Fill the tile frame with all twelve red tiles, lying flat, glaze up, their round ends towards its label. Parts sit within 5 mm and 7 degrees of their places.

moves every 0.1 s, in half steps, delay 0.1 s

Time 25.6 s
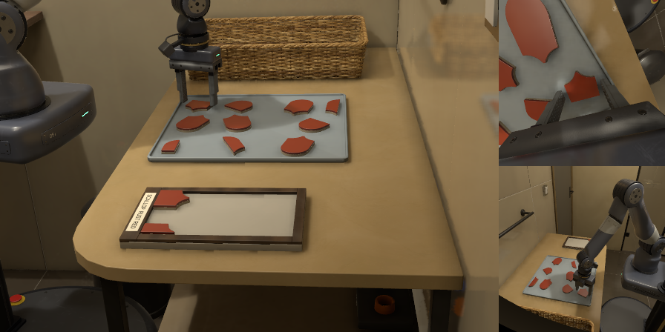C525 R463637627500600500408500539067e424505607

hold
hold
R498500499500500500477
hold
hold
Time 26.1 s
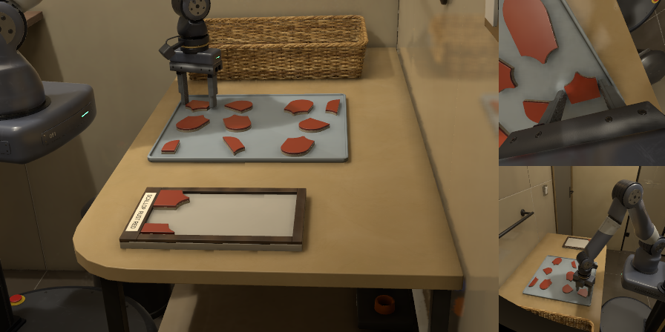C525 R463638627500600500408500539057e425505607

hold
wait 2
R498492499
R500484496
R497468481501494498500
R497454462501484498500
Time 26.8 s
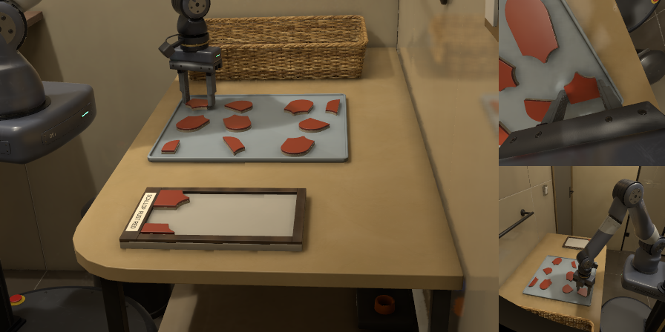C525 R463637627500600500408500539055e424505607

R494450430500472500500
R494454399500460500500
R494462381500452500500
R495470373500450500500
R494476370498448499500
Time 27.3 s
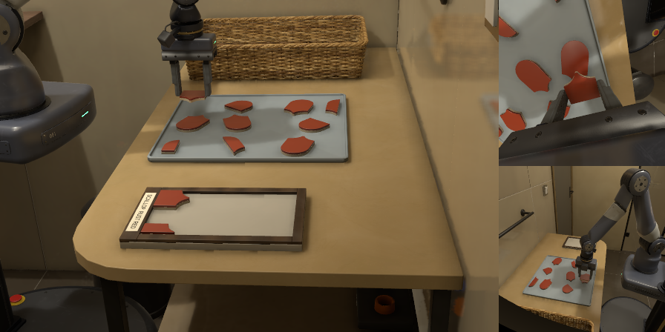C525 R462625606501600501401501510055e416495592

R493480368498448499500
R495484369498448499500
R495486369498448499500
R495490369498446499500
R496494367498446499500
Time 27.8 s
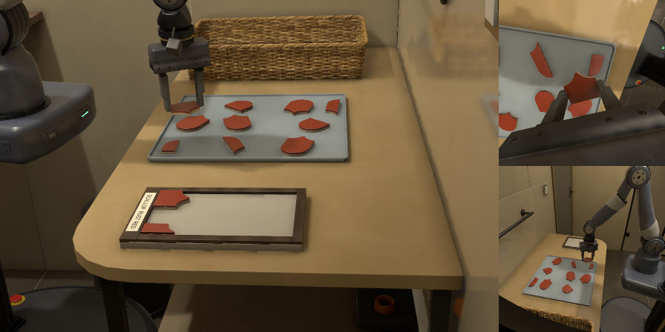C525 R461620570501600501407501462055e411492575

R496498367498448499500
R496502367497448501500
R495506369497448501500
R496508367498446499500
R496512367498446499500
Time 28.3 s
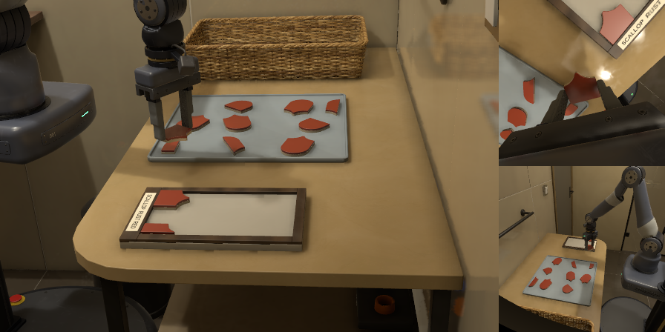C525 R460619534500600501437501422055e411495559

R497518368498448499500
R497526374498450499500
R497532383498454499500
R498538411498466499500
R498538445498478499500
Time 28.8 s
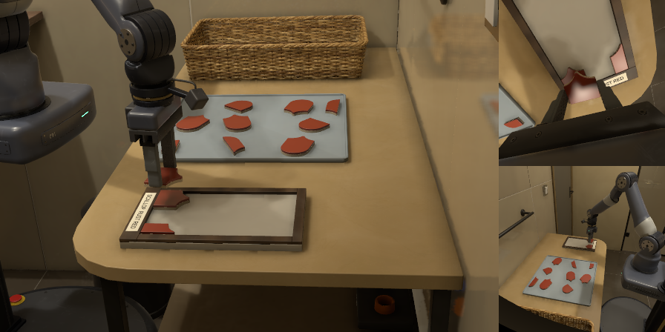C525 R458625500500600501480501402055e415505540

R499526473498488499500
R500512491
R500504500
hold
hold
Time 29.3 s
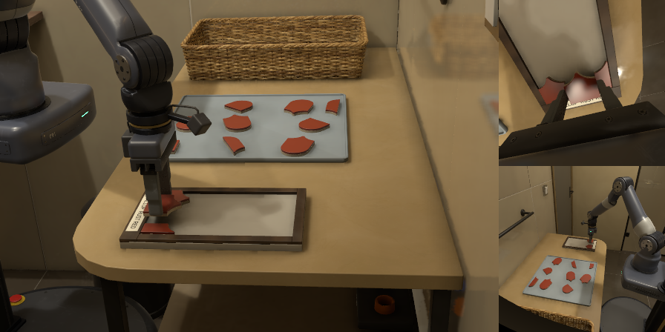C525 R458631492500600500490500400055e417510533

hold
hold
R498498504
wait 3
R500506500497500501500
R500514500
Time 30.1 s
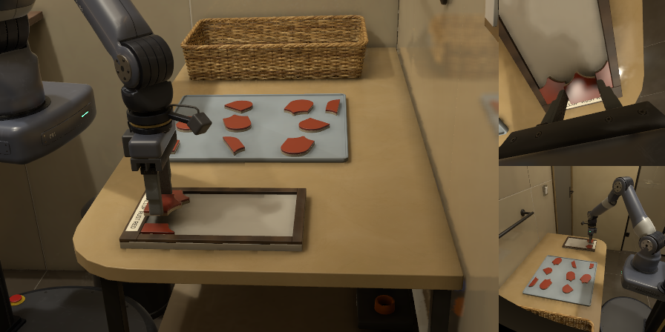C525 R458631492500600500490500400055e417510534

R500514500
R500510500
R500508500
hold
R497504501
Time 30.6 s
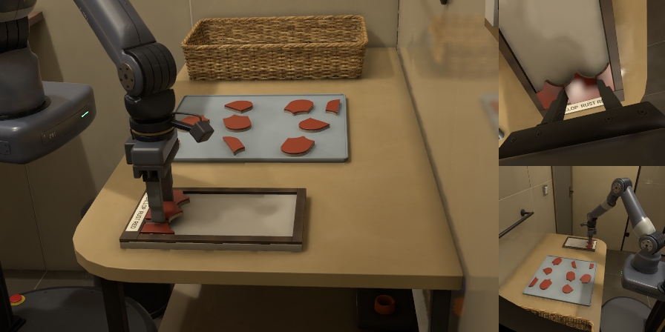C525 R458635492500600499490499400055e419512533

R495504502
hold
hold
hold
R500498500500500500510
R500498500500500500507
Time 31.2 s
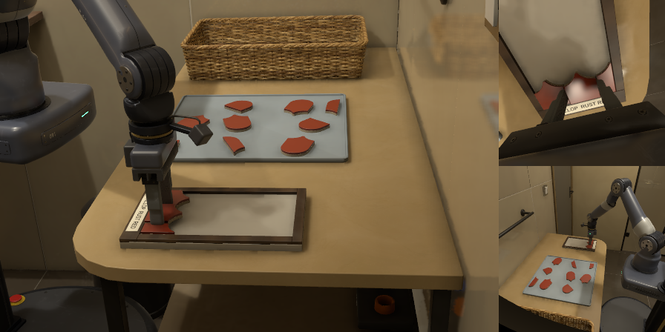C525 R458636492500600499490499400055e419512532

hold
hold
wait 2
R499494502
R500486504
R506470516500506500500
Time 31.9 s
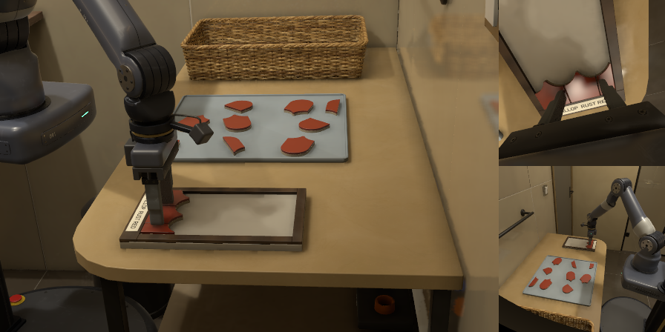C525 R458635492500600499490499400062e419512533

R517456531499512502494
R538452558501522503500
R552456584501532503490
R563464600501538503500
R565472605503540503494
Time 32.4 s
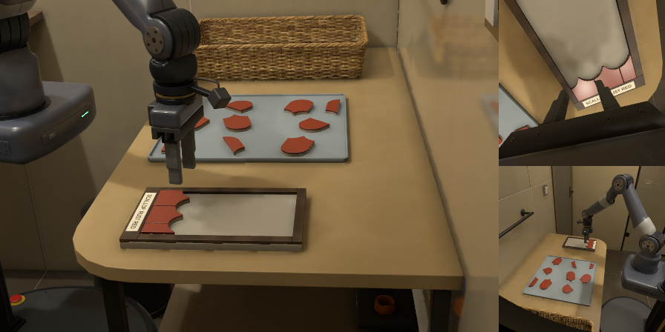C525 R468624507498600499470499405051e419506543

R567480606503540503500
R569482607503542503494
R569486607504542502500
R570488610504542502500
R568490609504542502500
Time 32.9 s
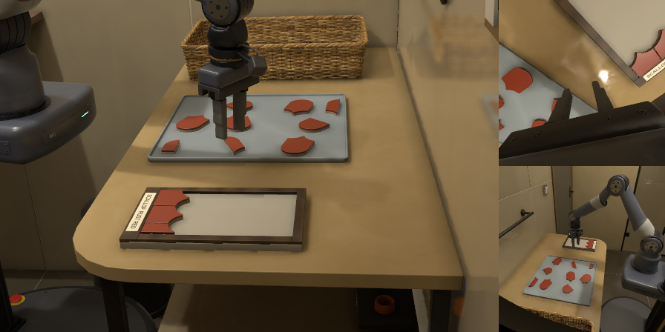C525 R487619537496600502436499423039e427506557

R570492610504542502500
R570496608504542502500
R570500608504542502500
R569502607505542502500
R568504609506542501500
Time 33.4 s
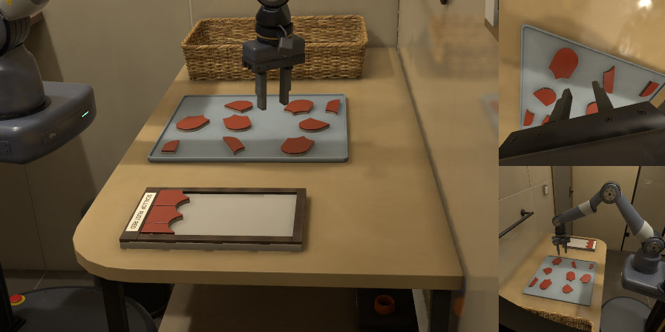C525 R507618567495600507411499454039e437512571

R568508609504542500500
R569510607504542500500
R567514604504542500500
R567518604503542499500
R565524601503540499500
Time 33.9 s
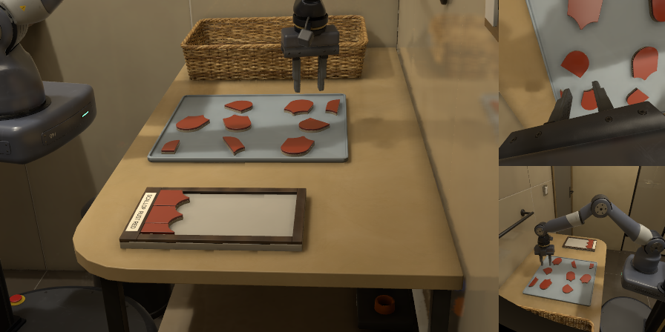C525 R526622597498599512400499492039e449526584

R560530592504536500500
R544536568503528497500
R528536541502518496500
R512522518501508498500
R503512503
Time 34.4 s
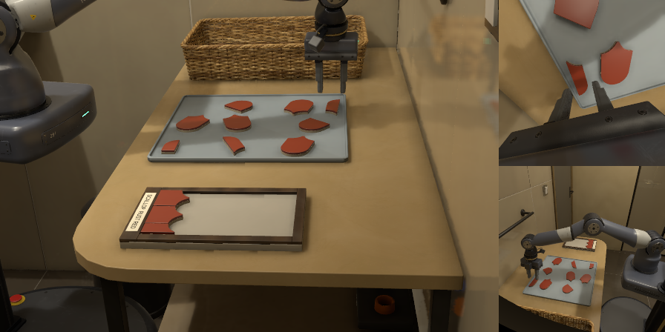C525 R539631616502599513402500518039e457546594

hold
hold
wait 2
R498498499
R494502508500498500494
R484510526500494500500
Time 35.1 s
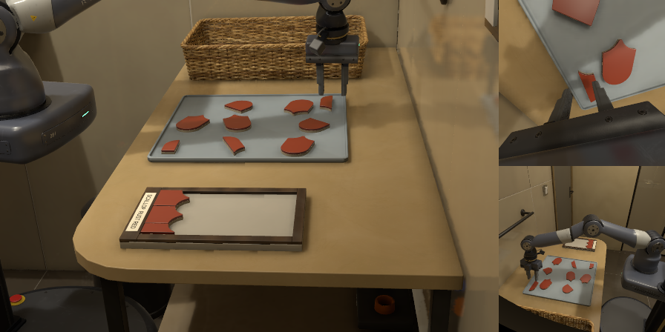C525 R539632616503599513402500518039e457548595

R481516533498492499500
R484518526498494499500
R492520512
R497518503
R497512501
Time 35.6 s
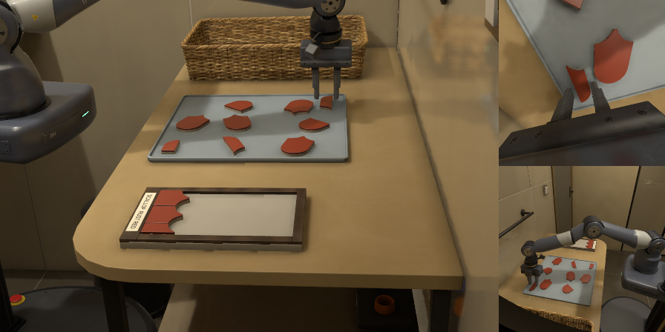C525 R536637622502599513401500514033e457548598

hold
R498500499
hold
hold
hold
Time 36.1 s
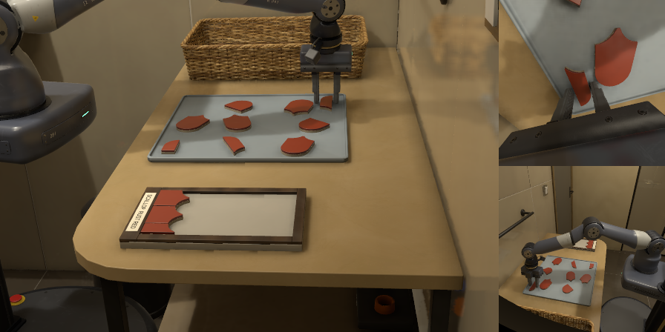C525 R536639623502599513401500514033e457550599

hold
R496498498
R497498497
R497496497
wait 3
R498498499500498500483
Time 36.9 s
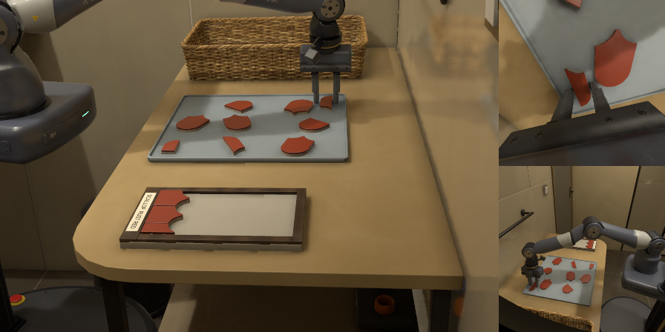C525 R536638622502599513401500514033e457549598

hold
hold
hold
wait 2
R496494498
R495486496
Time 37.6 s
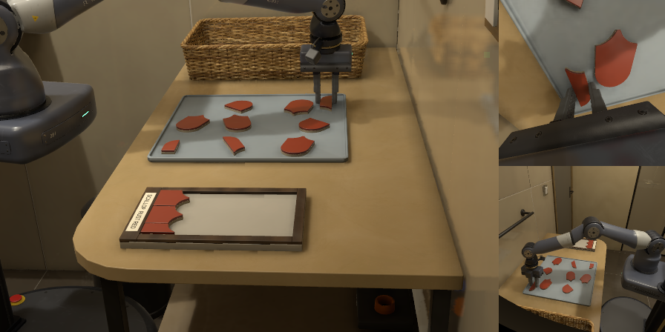C525 R536639622502599513401500513026e457549598

R491468485501496498500
R483454470501488498500
R467448442500476500500
R452450415500468500500
R442458400502462501500
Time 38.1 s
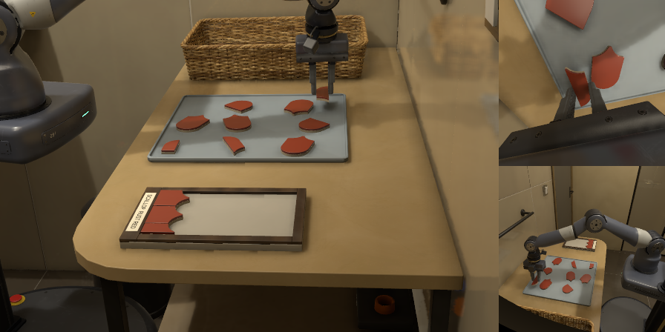C525 R532630615501599513400501503026e454538594

R438466394500456500500
R439474392500454500500
R438476389499456502500
R437480387499456502500
R438484389500454500500
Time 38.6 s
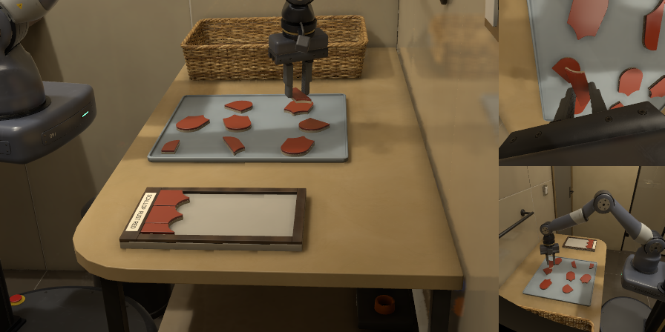C525 R516621587496599513407501464026e445520580

R436490388500454500500
R437492387500454500500
R438496387500456500500
R438500387497454501500
R438504389497454501500
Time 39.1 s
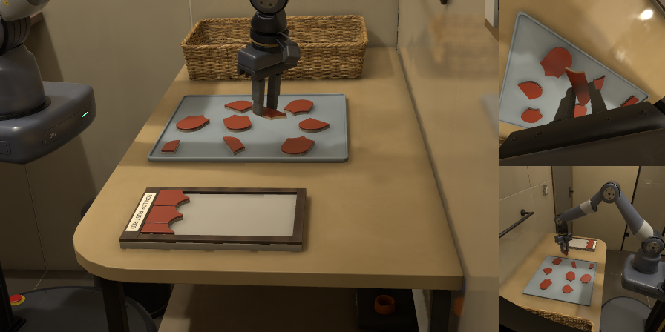C525 R499619556491599511430501428026e436512565

R438508389498454499500
R438510387500456500500
R439514390500456500500
R441524395498456499500
R446532404498460499500
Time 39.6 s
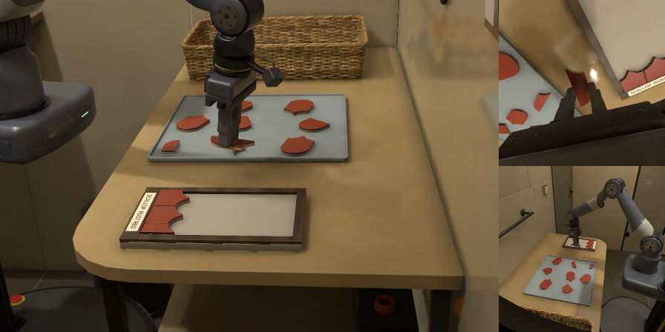C525 R483622525487599506467501406026e430510551

R461536430498472499500
R475534458498482499500
R488522482
R496512494499498502500
R500504500
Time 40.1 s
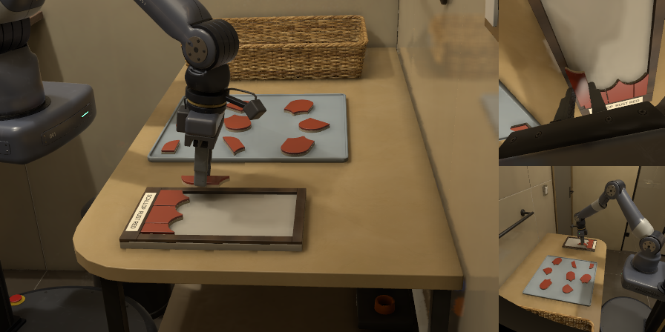C525 R473630509486599502490500401026e429514542

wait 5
R499498502
hold
hold
hold
R500508500
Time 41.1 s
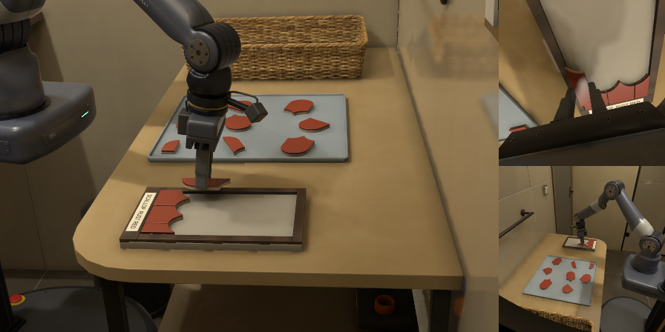C525 R474631509486599501490500401026e429515542

R501516498
R501516498
R498512499
R498510499
R498508499
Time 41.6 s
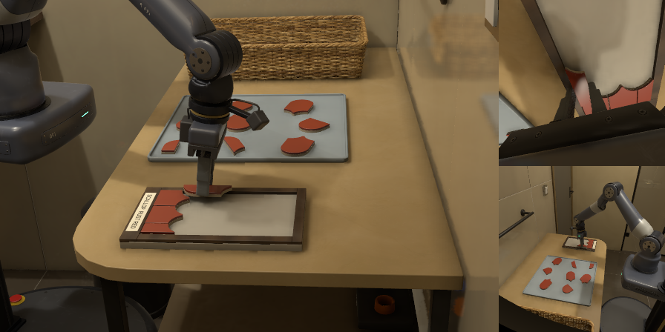C525 R474634508486599501490500401026e431517541

R497506501
R497504503
R497502503
hold
hold
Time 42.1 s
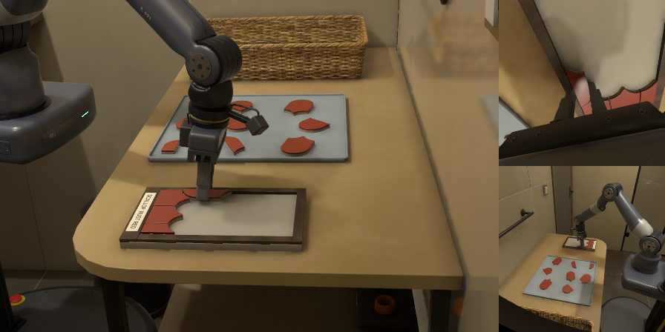C525 R474636509486599501490500401026e431518541

R497498501500500500510
R497498501500500500507
hold
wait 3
R500494500
R499486502500498500500
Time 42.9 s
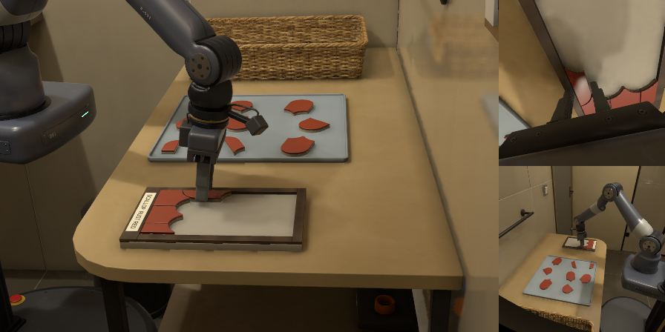C525 R473636509486599501490500401033e431517541

R500470515500490500500
R502454534499480497509
R506446566500462496500
R509448594500444496516
R513460613500432496500
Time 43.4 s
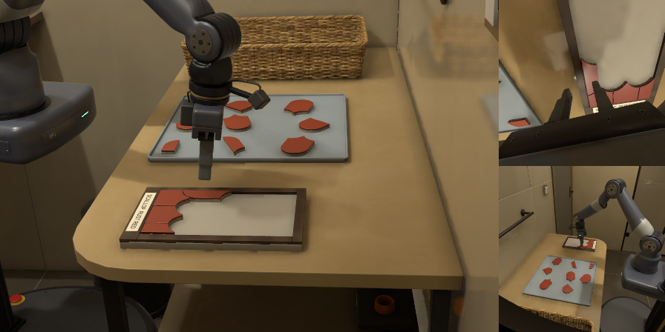C525 R475627517487599499506500400042e428510548

R515472620502426495509
R515480625504422495500
R515486625506424496509
R516494627506424496500
R516502627507422494500
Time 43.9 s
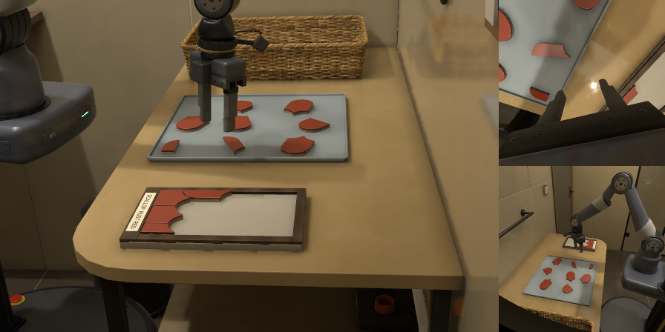C525 R479620550494600494569500428067e424501567

R515510625506422496500
R516518623507424499500
R515530618507428499500
R515538605507436499500
R511542575506454501500
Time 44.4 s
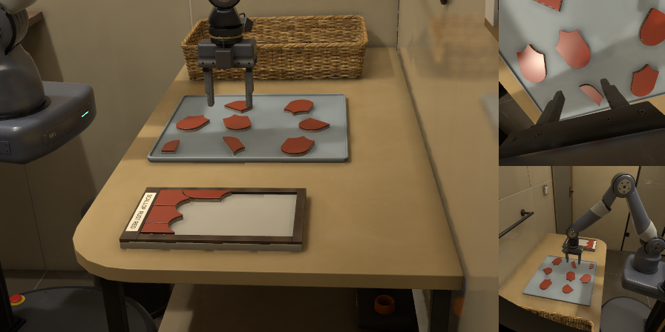C525 R484624584500600497600500493067e427502583

R507540544504470500500
R502526521503486499500
R499512506
hold
hold
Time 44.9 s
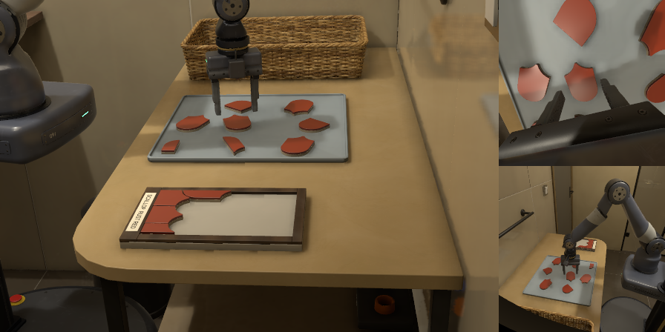C525 R486632596500600500598500519067e433507589

R499500497
hold
hold
hold
R497498497
hold
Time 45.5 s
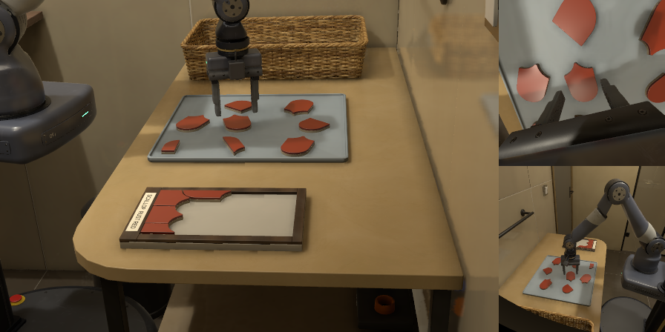C525 R486633596500600500598500518067e433507589

hold
hold
R501512498
R503522499498500499500
R500522500
R498516499
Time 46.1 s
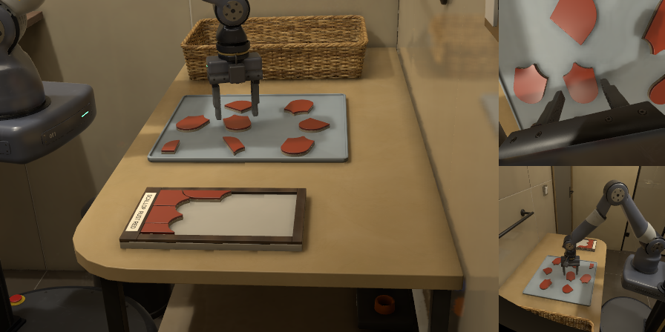C525 R486635596500600499598500518067e434509589

R498510499
R500504500
hold
hold
R498498499500500500477
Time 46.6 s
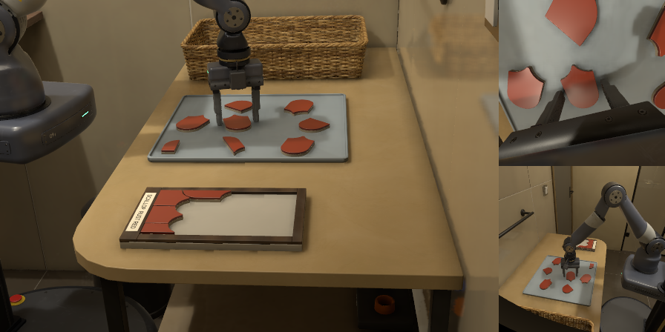C525 R486638596500600499598500518067e436510589

hold
hold
hold
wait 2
R499494497
R498488495501502498500
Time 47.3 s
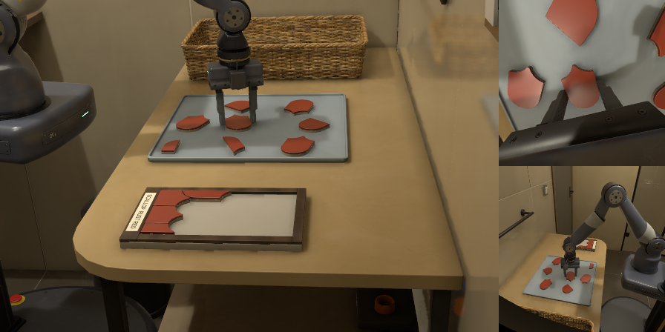C525 R486638596500600499598500518055e436510589

R496470485501506498500
R494454469500514500500
R488448438500530500500
R486448408500544500500
R483456390500552500500
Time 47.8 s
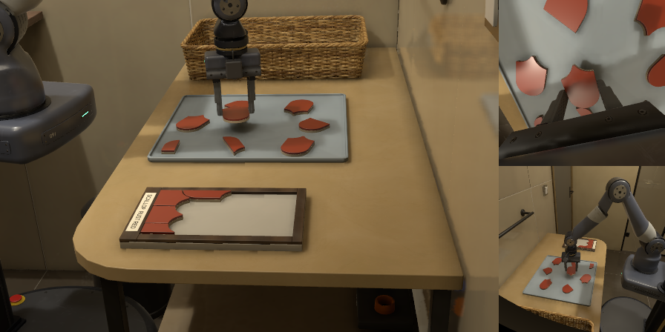C525 R485629588501600499600499506055e430505585

R483466381499554502500
R483474376499556502500
R485478375500558500500
R483482375500560500500
R483488376500560500500
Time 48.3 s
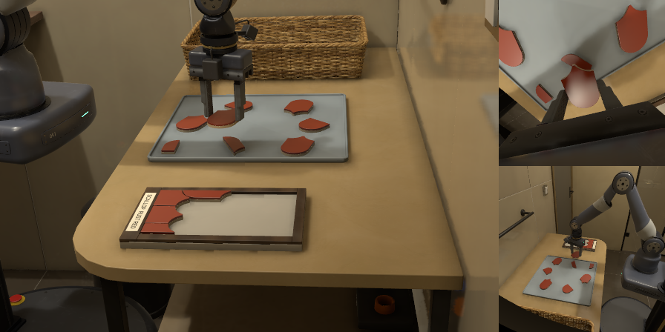C525 R481621556500600500589500455055e423500569

R483494375499558502500
R484496373499558502500
R484500373498560499500
R484506377498558499500
R484512379498558499500
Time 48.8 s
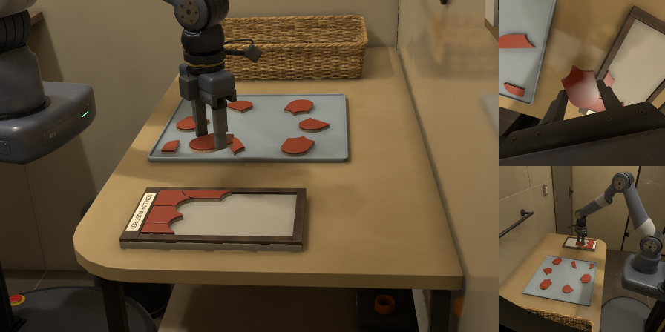C525 R477619521500600500551500414055e421503552

R484516377500558500500
R486524384500554500500
R487534396498548499500
R489538425498536499500
R492534455498522499500
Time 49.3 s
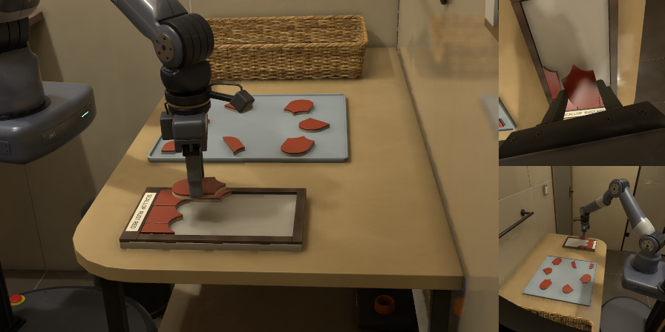C525 R473625489500600501500501400055e422514534

R496522481
R500510496500502500500
hold
R499500502
hold
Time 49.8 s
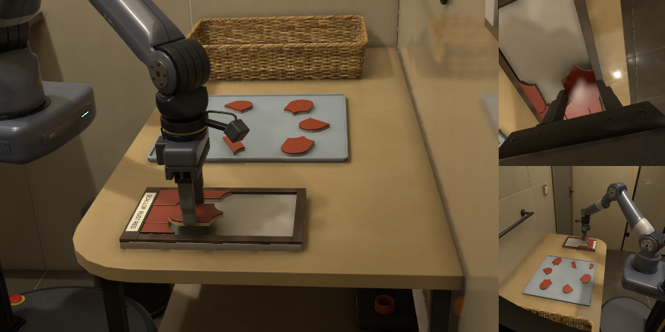C525 R472631483500600500490500400055e424519529

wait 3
R499496502
R498496504
R498498504
hold
hold
R499506502499500502500
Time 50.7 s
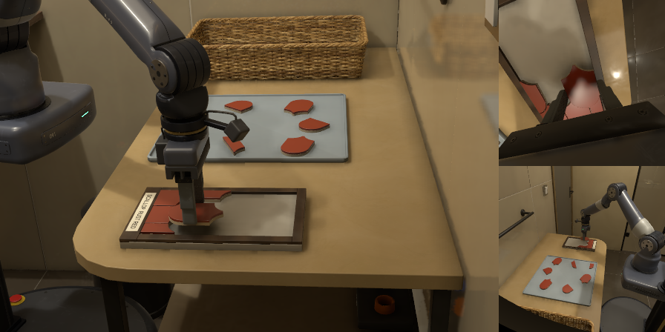C525 R472631483500600500490500400055e424519530

R498514504
R499516502
R497514501
R497510501
R499508502
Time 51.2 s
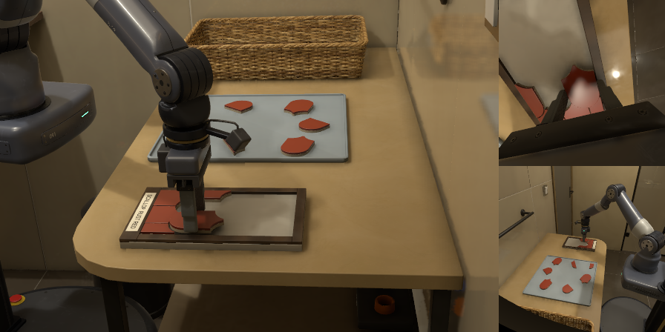C525 R472635484499600500490500400055e425521529

R498506499
R496504498
hold
hold
hold
R497498501498500499510
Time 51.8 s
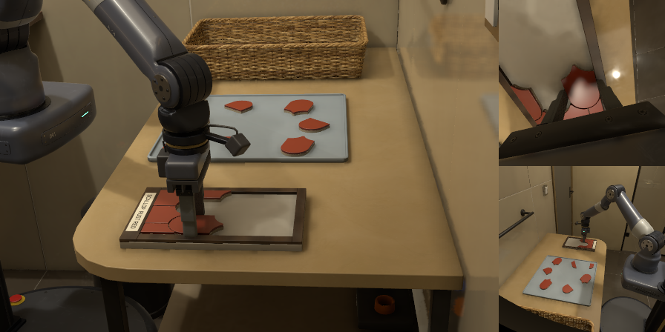C525 R471637483499600500490500400055e425522528

R497498501498500499507
R499498502500500500500
hold
hold
hold
R497494501
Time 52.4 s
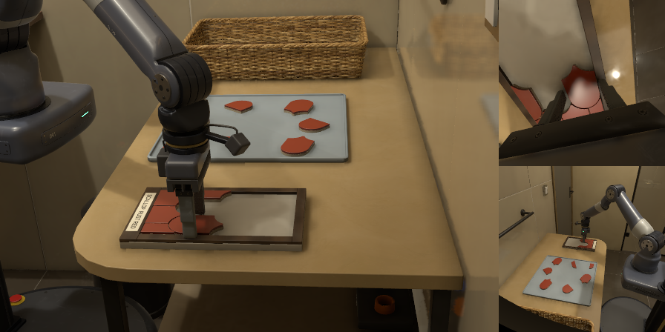C525 R471637484499600500490500400062e425522528

R498486504
R497470516500496500500
R496454533500490500500
R491450566500480500500
R488452595500472500503
